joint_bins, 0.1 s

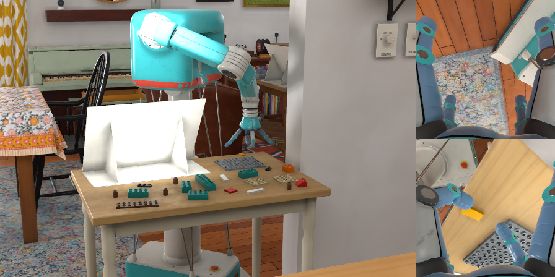R joints 74 11 -104 91 -111 62 -20, 307 -1 774, 1 -1 -100, 54 -84 1, 40, tips 0 -27 111, 93 0 111, 0 27 111, -95 0 110. L joints -39 6 3 48 62 -14 98, -131 349 477, 7 -3 -100, 97 -22 8, 126, tips 0 73 123, 73 0 123, 0 -73 123, -73 0 123. Torso joints 512. Base. Camera 1049 -2121 1339, -39 89 -23, 92 40 0

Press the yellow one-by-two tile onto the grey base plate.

129 129 124 133 125 126 121 81 128 128 128 128 128 128 128 128 128 128 128 128 128 128 128 128 128 128 128 255 128 128 128 128 128 128 128 128 128 128 128 128 128 128 128 128
